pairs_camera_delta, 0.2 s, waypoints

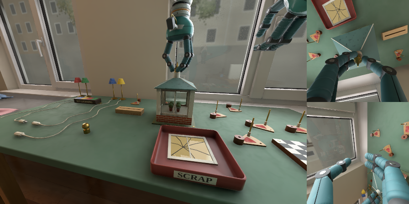R 317 -183 318, 14 31 94, -16 94 -29, 32, tips 0 -25 145, 12 24 146, -12 24 147. L 85 -124 393, 0 95 30, -82 -17 54, 11, tips 0 18 145, 12 -9 147, -12 -13 147. Base. Head 7 17. Camera 196, 0 -96 -30

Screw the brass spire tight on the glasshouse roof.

R: position x=-1 y=+0 z=+1 grip=+1 thumb thumb_x=+0 thumb_y=+0 thumb_z=+0 index index_x=+0 index_y=+0 index_z=+0 middle middle_x=+0 middle_y=+0 middle_z=+0 | L: position x=-1 y=+0 z=+0 rotation rx=+0.0 ry=+24.4 rz=+7.5 grip=-11 thumb thumb_x=+0 thumb_y=-10 thumb_z=-5 index index_x=+0 index_y=+8 index_z=-4 middle middle_x=+0 middle_y=+9 middle_z=-4 | base forward=+0 left=+0 turn_left=+0.0 | head pan=+0.1 tilt=+0.0
